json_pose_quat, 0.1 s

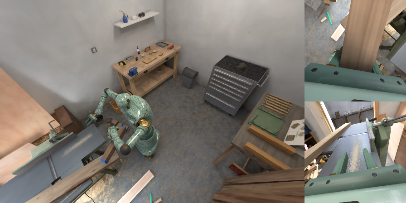R 569 -369 956, 96 20 -18, 21 -98 -1, 42. L 424 107 953, 27 15 -95, 47 -88 0, 55. Base. Camera 374 838 2236, -38 -54 -75, -76 64 -8
{"right": {"position": [0.569, -0.369, 0.956], "rotation": [0.070, -0.763, -0.077, -0.637], "gripper": 0.042}, "left": {"position": [0.424, 0.107, 0.953], "rotation": [0.039, -0.959, -0.239, -0.149], "gripper": 0.055}, "base": [0.000, 0.000, 0.000]}

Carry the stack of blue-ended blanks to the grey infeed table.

{"right": {"position": [0.568, -0.369, 0.957], "rotation": [0.069, -0.763, -0.077, -0.638]}, "left": {"position": [0.423, 0.107, 0.957], "rotation": [0.039, -0.958, -0.239, -0.151], "gripper": 0.045}, "base": [0.012, -0.031, -0.032]}
